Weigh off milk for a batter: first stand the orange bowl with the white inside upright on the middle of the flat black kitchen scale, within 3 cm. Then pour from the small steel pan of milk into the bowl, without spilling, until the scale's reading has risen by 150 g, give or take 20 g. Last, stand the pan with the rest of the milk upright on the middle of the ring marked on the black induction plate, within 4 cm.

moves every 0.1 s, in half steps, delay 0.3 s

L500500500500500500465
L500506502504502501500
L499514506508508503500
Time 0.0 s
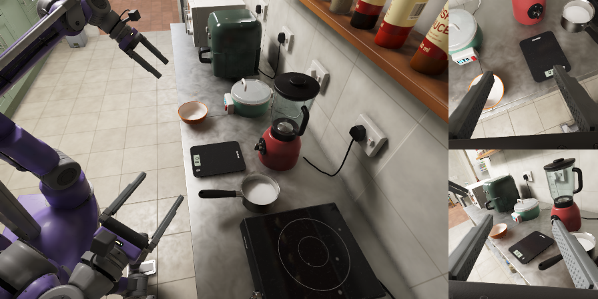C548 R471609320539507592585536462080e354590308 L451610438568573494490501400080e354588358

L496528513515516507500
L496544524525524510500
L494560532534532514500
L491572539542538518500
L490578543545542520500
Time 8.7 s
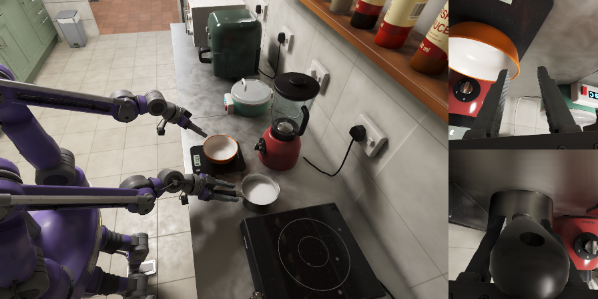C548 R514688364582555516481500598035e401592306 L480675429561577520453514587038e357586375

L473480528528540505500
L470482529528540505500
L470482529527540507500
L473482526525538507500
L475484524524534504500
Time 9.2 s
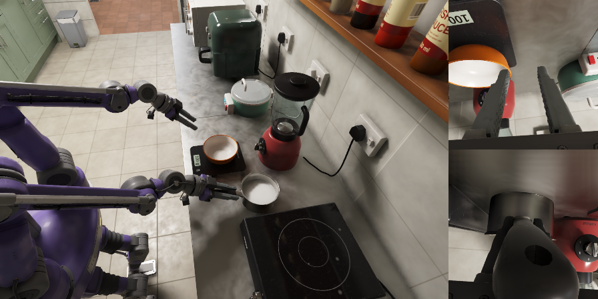C548 R514689364582555516481500598026e401593306 L472669437564576516489488599038e353586370

L480488519518526503500
L488492510510516502500
hold
L500500502502502500500
hold
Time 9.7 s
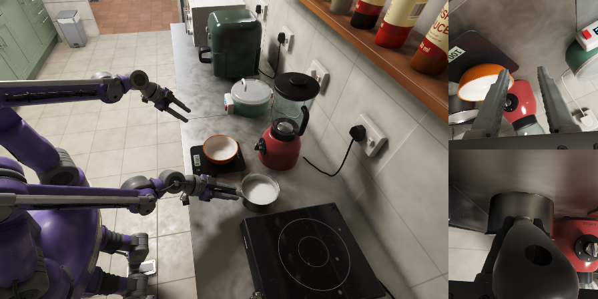C548 R514689364582555516481500598026e401593306 L465665443565575512519469593038e354587367

hold
R500494502500500498500
R500486502501500496500
R500476500501498496500
R500466500501498492500
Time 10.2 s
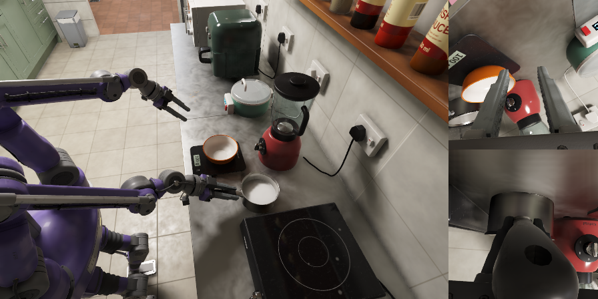C548 R514689364582554516481500598026e401593306 L465665443565575512521468592038e354587367

R500460500501500492500
R498454500 L498500500
R496440499
R492430501
R479434504499496494500
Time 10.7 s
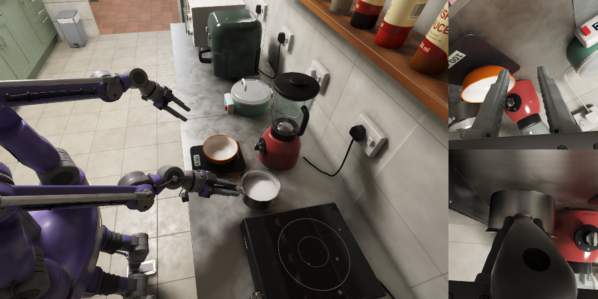C548 R514680364583554516481500598025e396590302 L465665443565575512521468592038e354587367

R466444510495490493500
R455456512491486492500
R447468515490482490500
R445478514490482490500
R451484514491484492500
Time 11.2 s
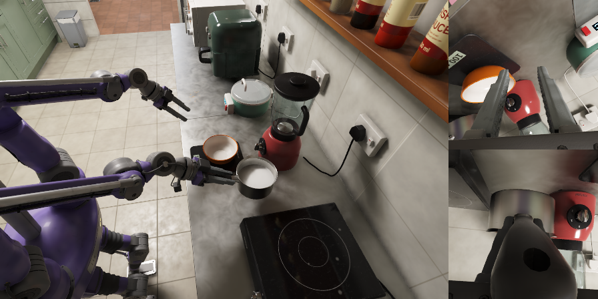C548 R507665366582554519474504597025e385587294 L465665443565575512521468592038e354587367

R466490510493490495500
R479492506497494495500
hold
R496496499501498492500
R500496500501500492500
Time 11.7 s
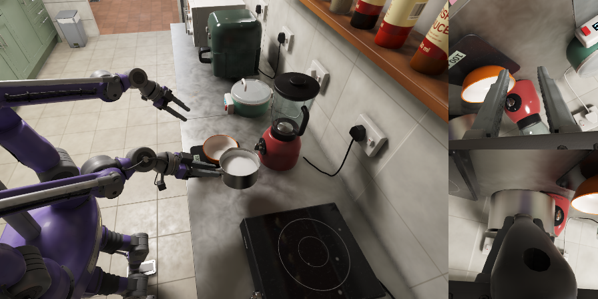C548 R496662369581553525463513592025e378586288 L465665443565575512521468592038e354587367

R500496500
R500496500503500494500
hold
hold
R494492509497500493500
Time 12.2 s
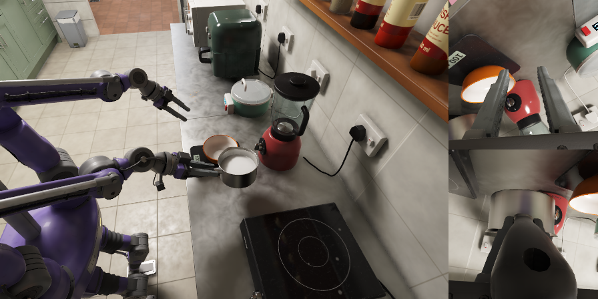C548 R496662369582552526462513592025e378586288 L465665443565575512521468592038e354587367

R490490523492502490500
R483488538488500490500
R479490547486498489500
R478492553484500487500
R478494553484500487500
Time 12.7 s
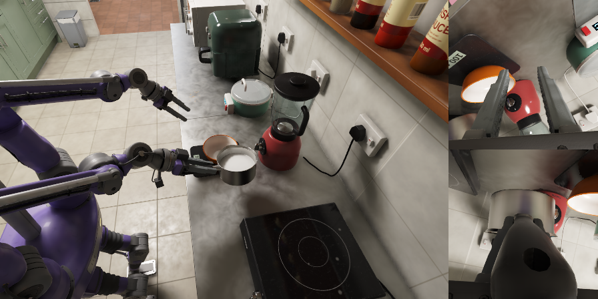C548 R494661374583551521464521591025e381586289 L465665443565575512521468592038e354587367

R479498547484498487500
R483502538484498489500
R487504528484498489500
R490502523484498489500
R493498517482500487500
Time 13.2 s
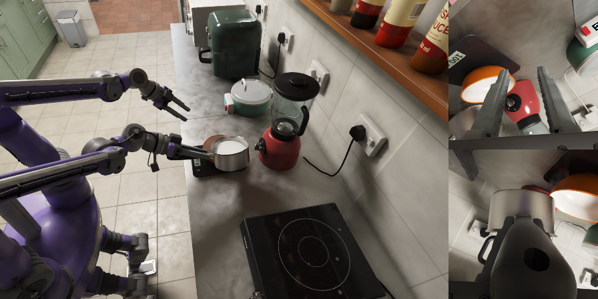C548 R488661387587547513466539586025e387588298 L465665443565575512521468592038e354587367

R494496513482500487500
R494496513484500489500
R494494513484500489500
R497492508490498490500
R499494504495498493500
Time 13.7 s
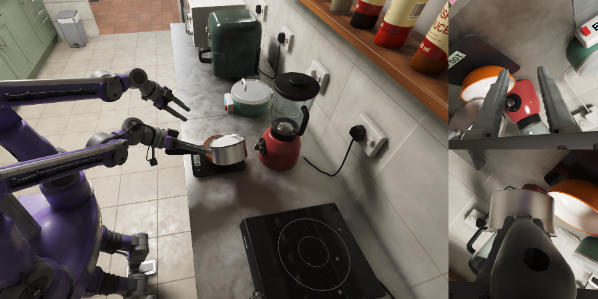C548 R486662392590542505470556577025e391589306 L465665443565575512521468592038e354587367

R498496500497500495500
R498496502497502493500
hold
R499494504499500494500
R498496502497500495500
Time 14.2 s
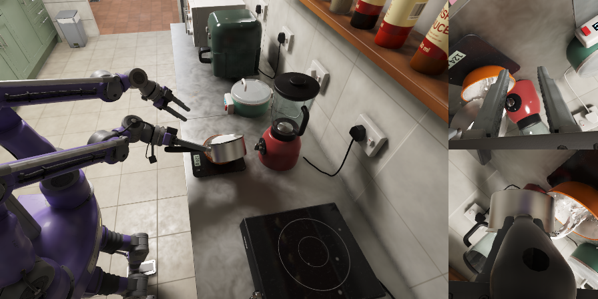C548 R486661393592540502471562573025e392590308 L465665443565575512521468592038e354587367

R498496502497500495500
hold
hold
hold
hold
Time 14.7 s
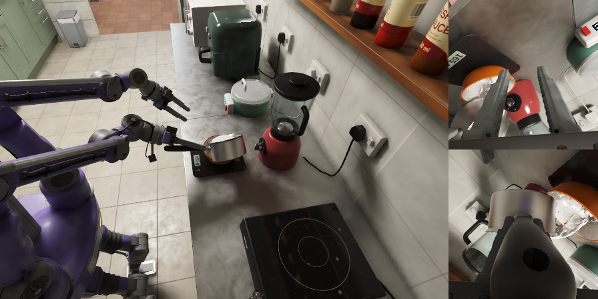C548 R485661394592539501472565571025e392590310 L465665443565575512521468592038e354587367

hold
hold
hold
hold
hold
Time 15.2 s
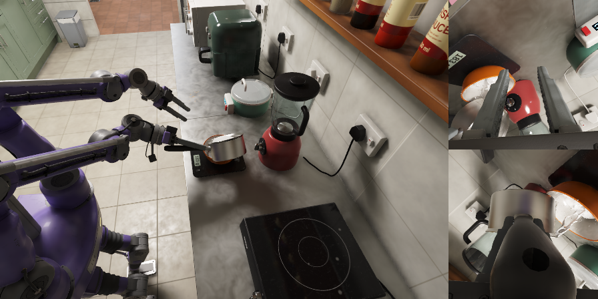C548 R486661394592539501472565571025e392590310 L465665443565575512521468592038e354587367

hold
R498496502497500495500
R497496504495500493500
R497496504495500493500
R497496504495500493500
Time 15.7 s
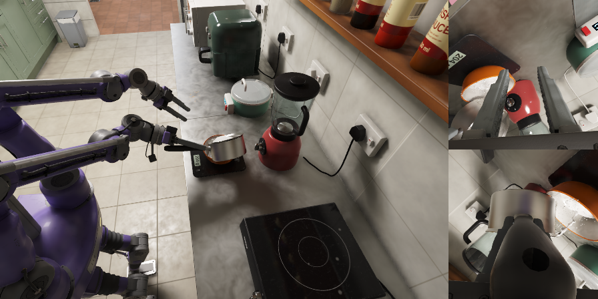C548 R485661394592539501472566570025e392591310 L465665443565575512521468592038e354587367

R497496504495500493500
R497496506495500495500
R497496506495500495500
R497496504495500493500
R497496504495500493500
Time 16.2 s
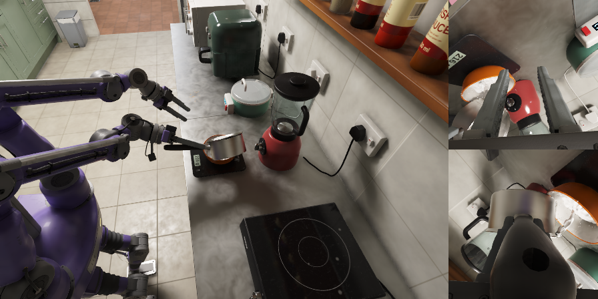C548 R485661395593536498474570566025e393591312 L465665443565575512521468592038e354587367

R497496504495500493500
hold
R500496500
R503496494508500501500
R504498487517500505500
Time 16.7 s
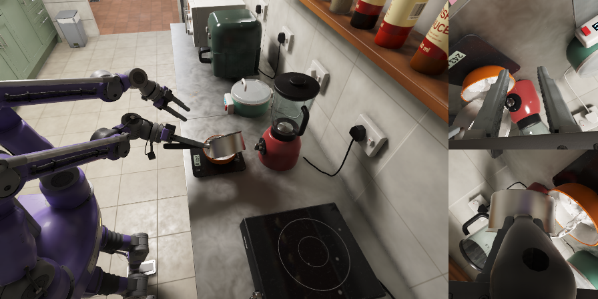C548 R484661396594534497476574563025e393592314 L465665443565575512521468592038e354587367

R505500481524500504500
R505500483526500505500
R507500485521500506500
R504500489518500503500
R501498492
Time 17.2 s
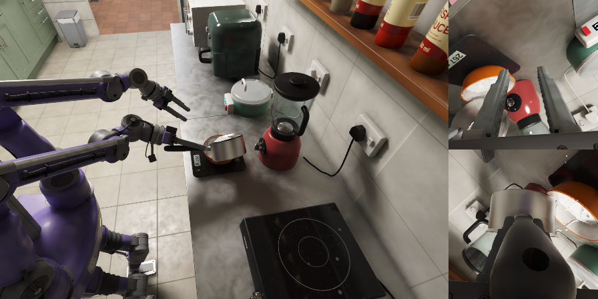C548 R486661393592540503471561574025e392590308 L465665443565575512521468592038e354587367

R501496496503502496500
hold
hold
hold
hold
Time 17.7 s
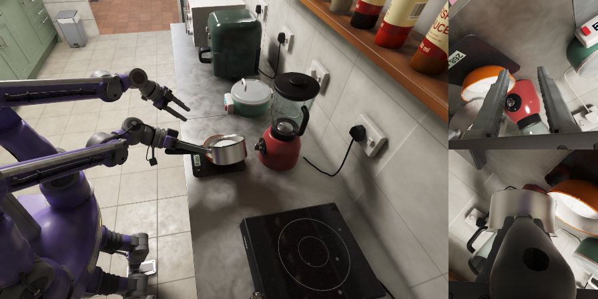C548 R487661391590542506470554578025e391589305 L465665443565575512521468592038e354587367

hold
hold
hold
hold
hold
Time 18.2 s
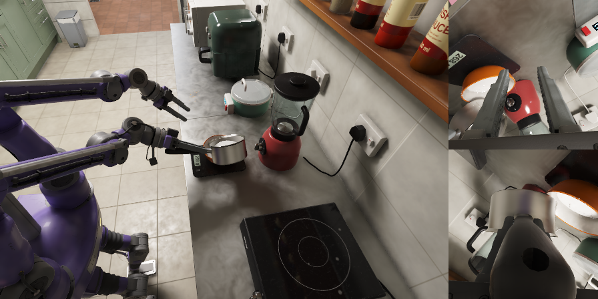C548 R486661391590542506470554578025e391589305 L465665443565575512521468592038e354587367

hold
hold
hold
hold
hold
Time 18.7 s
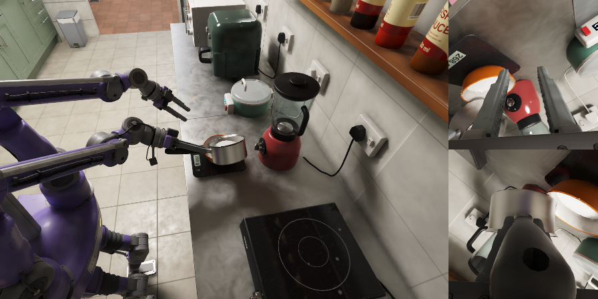C548 R486661391590542506470554578025e391589305 L465665443565575512521468592038e354587367

hold
hold
hold
hold
hold
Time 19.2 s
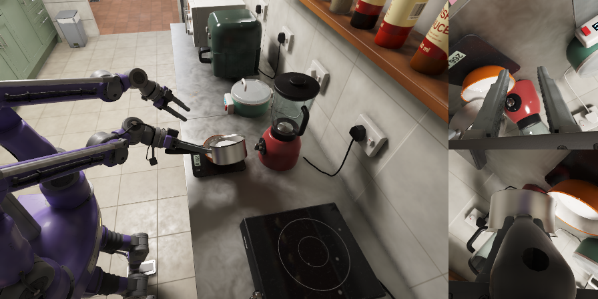C548 R486661391590542506470554578025e391589305 L465665443565575512521468592038e354587367

hold
hold
hold
hold
hold
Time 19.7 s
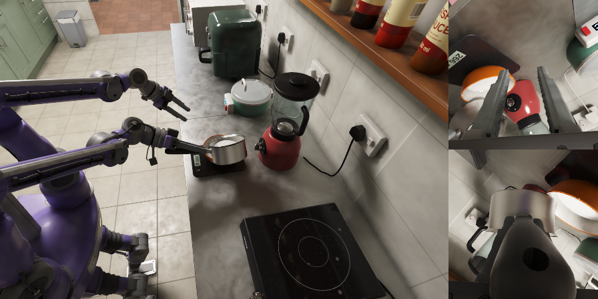C548 R486661391590542506470554578025e391589305 L465665443565575512521468592038e354587367

hold
hold
hold
hold
hold
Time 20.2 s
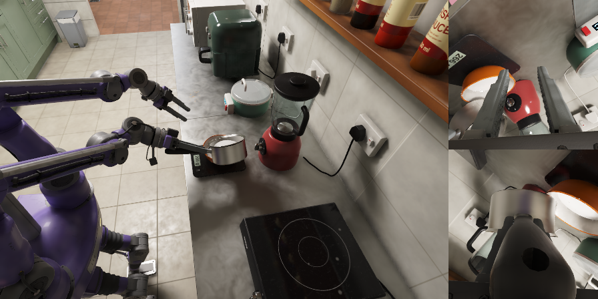C548 R486661391590542506470554578025e391589305 L465665443565575512521468592038e354587367

hold
hold
hold
hold
hold
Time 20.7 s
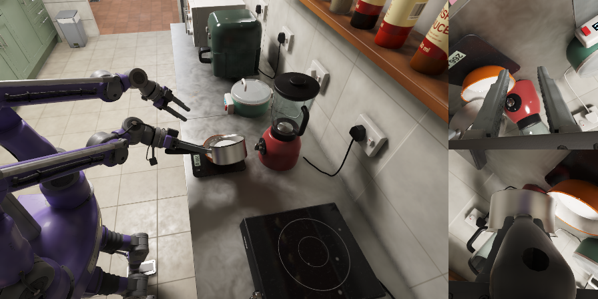C548 R486661391590542506470554578025e391589305 L465665443565575512521468592038e354587367

hold
hold
hold
hold
hold
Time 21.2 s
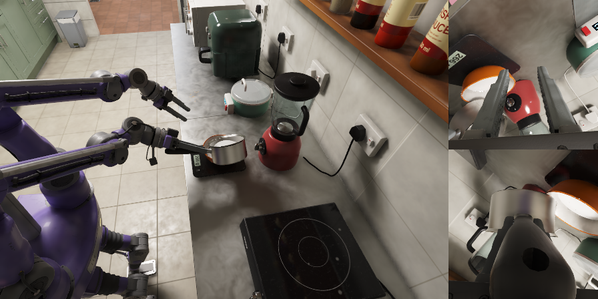C548 R486661391590542506470554578025e391589305 L465665443565575512521468592038e354587367

hold
hold
hold
hold
hold
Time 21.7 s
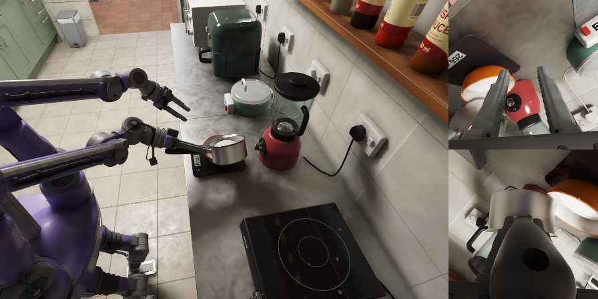C548 R486661391590542506470554578025e391589305 L465665443565575512521468592038e354587367

hold
hold
hold
hold
hold
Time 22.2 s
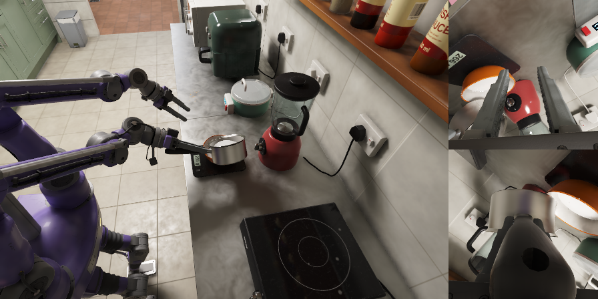C548 R486661391590542506470554578025e391589305 L465665443565575512521468592038e354587367

hold
hold
hold
hold
R501498496504498499500
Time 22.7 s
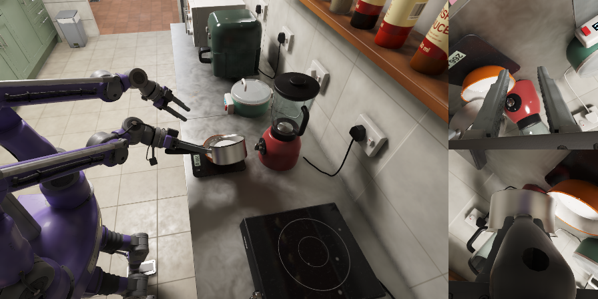C548 R486661391590542506470554578025e391589305 L465665443565575512521468592038e354587367

R504498491510498502500
R507498481516500503500
R509496475520502504500
R511496472523500506500
R513498470525500507500
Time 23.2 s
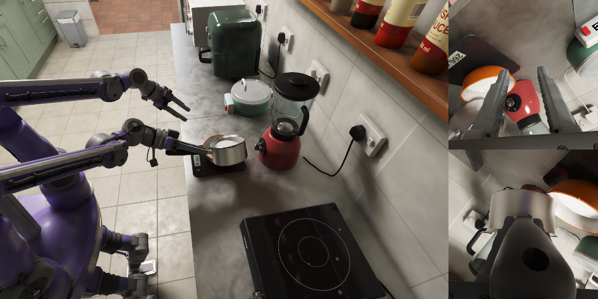C548 R487662389589545509467548581025e389588302 L465665443565575512521468592038e354587367

R516498466523502506500
R517498464523500506500
R521498461523500506500
R528496454524502504500
R538496444518506501500
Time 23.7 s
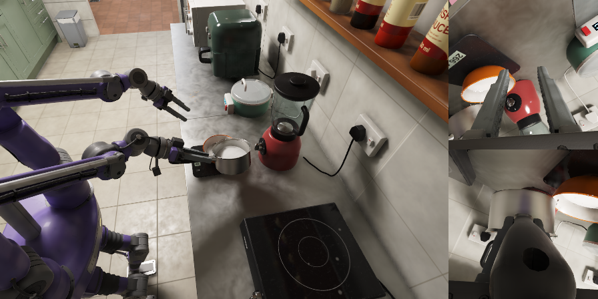C548 R491662381584550520463526589025e384587293 L465665443565575512521468592038e354587367

R548496435512510500500
R555498431508512499500
R562498426504510499500
R564496424505510497500
R563496422505510497500
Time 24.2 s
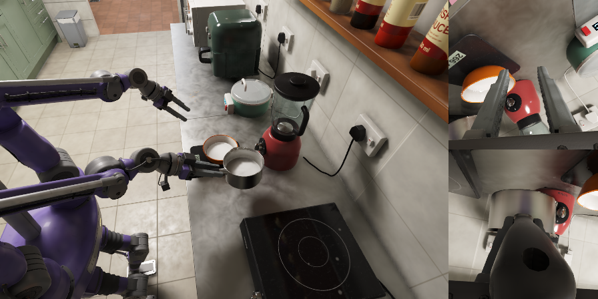C548 R501662367583551524467511594025e380586290 L465665443565575512521468592038e354587367

R562498424505510497500
R564498424505510497500
R564496424504510499500
R562496424504510499500
R562496424505510497500
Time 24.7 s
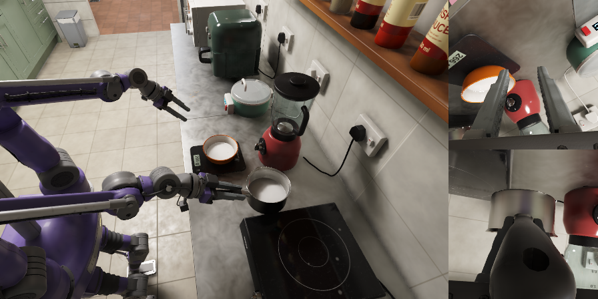C548 R521662344584551518476506597025e384587293 L465665443565575512521468592038e354587367

R562496424505510497500
R562498424505510497500
R562498426505508497500
R555504433505508497500
R545510443505508497500
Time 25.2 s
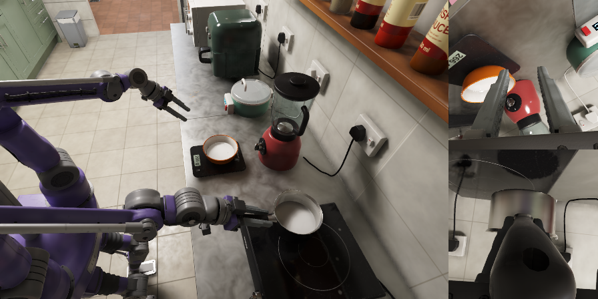C548 R539662323585551512484502599025e393589296 L465665443565575512521468592038e354587367

R526522466
R511530486
R501526496
R498516500
R498510502
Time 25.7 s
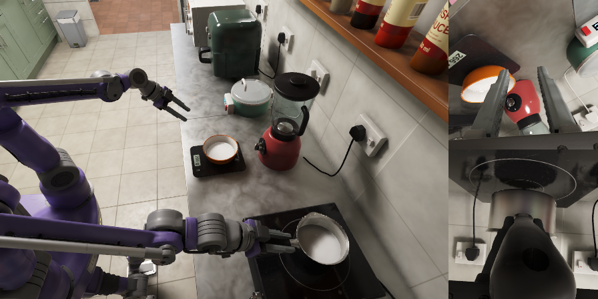C548 R549668311585551510489499599025e403592296 L465665443565575512521468592038e354587367

R500508502
R500508502
R498506500
R498504500
hold
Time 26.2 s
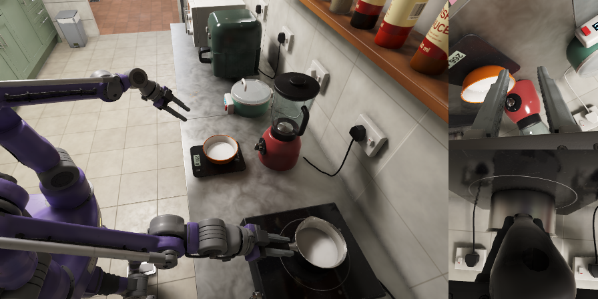C548 R549672311586551510489500599025e405593296 L465665443565575512521468592038e354587367

R500504500500500502500
hold
hold
R500498500501500496500
hold
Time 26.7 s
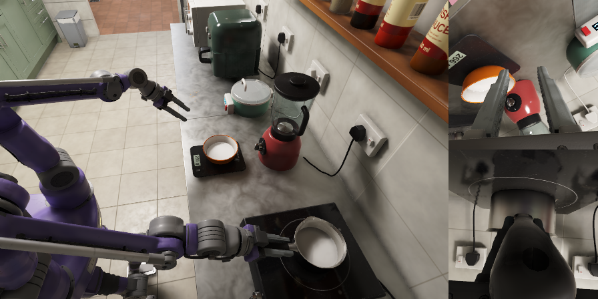C548 R549672311586550510489500599025e405593296 L465665443565575512521468592038e354587367

hold
hold
hold
R498498500501500496500
hold
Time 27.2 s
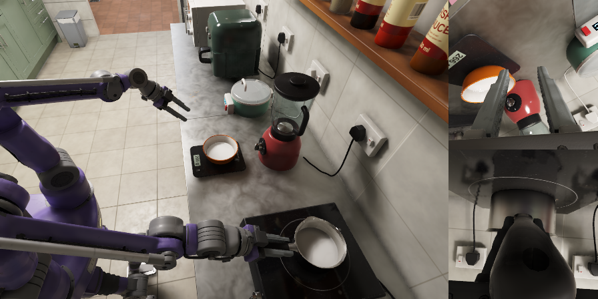C548 R549672311586549510489500599025e405593296 L465665443565575512521468592038e354587367

hold
hold
R500500500500500502535
hold
hold
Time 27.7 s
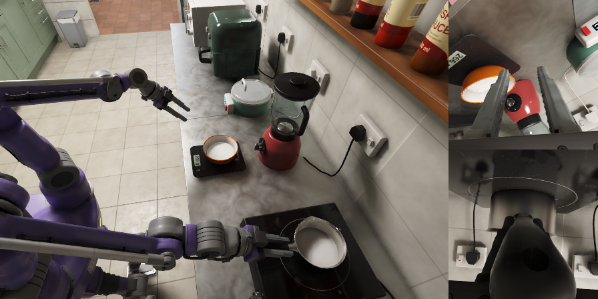C548 R549672311587549510489499599025e405593296 L465665443565575512521468592038e354587367

hold
R500500500
hold
hold
R494496499500500502500
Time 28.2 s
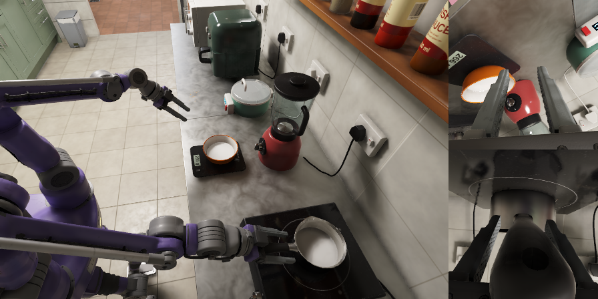C548 R549672311586550510489499599060e405593296 L465665443565575512521468592038e354587367

R486492500499500504500
R474478497
R462462495500500502500
R452458494498500510500
R444458494499500518500
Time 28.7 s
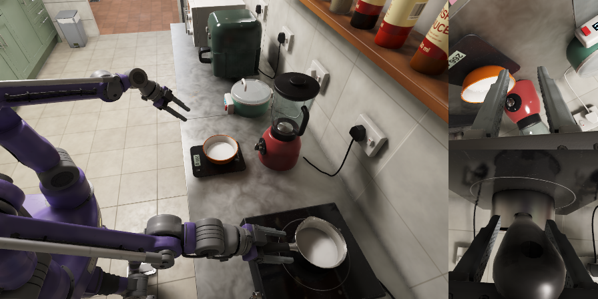C548 R546669310585551510489500599060e401591295 L465665443565575512521468592038e354587367

R436454493497500526500
R430452492495500530500
R436456493495500526500
R448464495498500522500
R464476496499500516500
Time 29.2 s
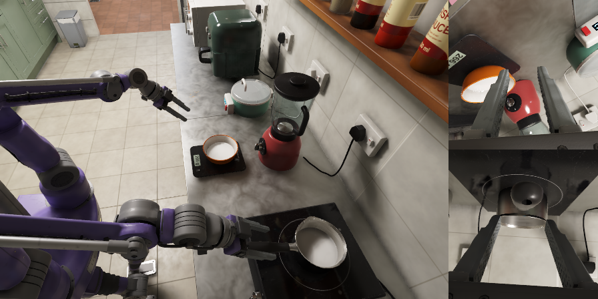C548 R529657308574567508489500599060e384587294 L465665443565575512521468592038e354587367

R478486496498500510500
R490494498
hold
hold
hold
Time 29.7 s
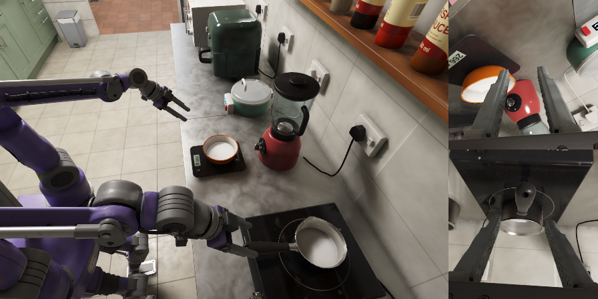C548 R520651307565576507489500599060e377586293 L465665443565575512521468592038e354587367

hold
hold
hold
hold
hold
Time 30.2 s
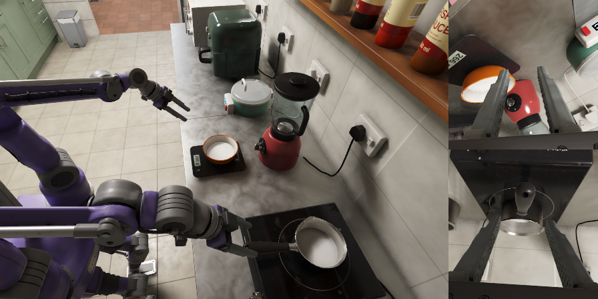C548 R520651307565576507489500599060e378586293 L465665443565575512521468592038e354587367

hold
hold
hold
hold
hold
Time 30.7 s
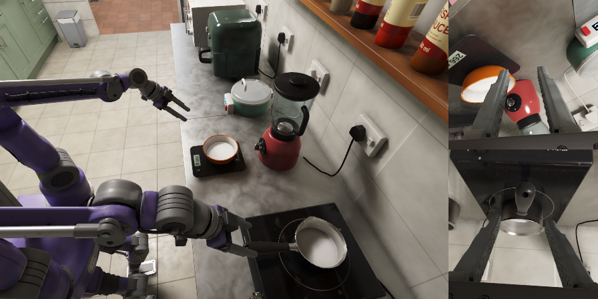C548 R520651307565576507489500599060e378586293 L465665443565575512521468592038e354587367

hold
hold
hold
hold
hold
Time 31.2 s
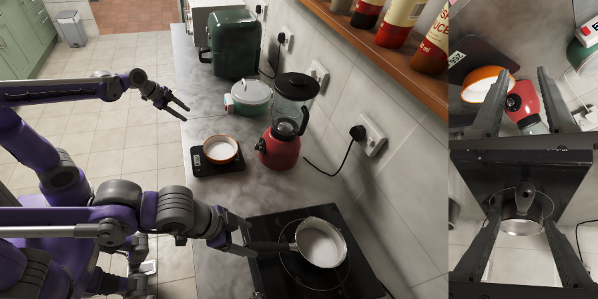C548 R520651307565576507489500599060e378586293 L465665443565575512521468592038e354587367

done
